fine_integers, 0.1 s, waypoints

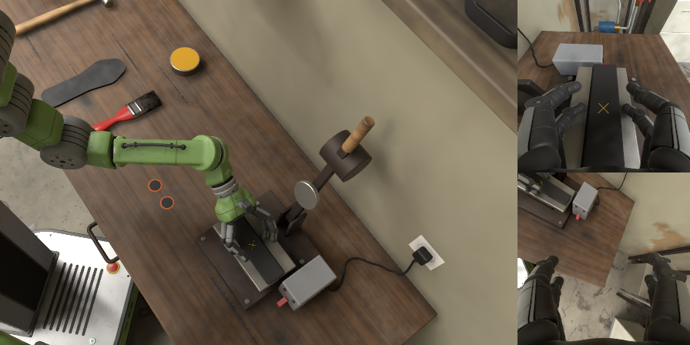R 624 -240 304, 46 33 -82, 87 -34 35, 126, tips 18 -74 147, 18 74 147, -18 74 147, -18 -74 147. L 602 99 103, 57 -58 -58, -71 -71 0, 64, tips 18 40 147, 18 -40 146, -18 -36 146, -18 37 146. Camera 547 -253 1248, 3 43 -90, 98 15 10
62392,-24041,30398,23870,17955,9260,12610,1842,-7382,14668,1842,7363,14674,-1842,7363,14674,-1842,-7363,14674,60245,9894,10268,23232,-9608,11968,6424,1849,4001,14656,1842,-4023,14643,-1842,-3614,14630,-1842,3741,14640

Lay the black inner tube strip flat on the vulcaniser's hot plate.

62440,-23977,30384,23861,17951,9264,12610,1842,-7381,14669,1842,7362,14675,-1842,7362,14675,-1842,-7362,14675,60268,9883,12239,23194,-9579,12048,6455,1849,4020,14656,1842,-4060,14645,-1842,-4031,14690,-1842,4017,14648
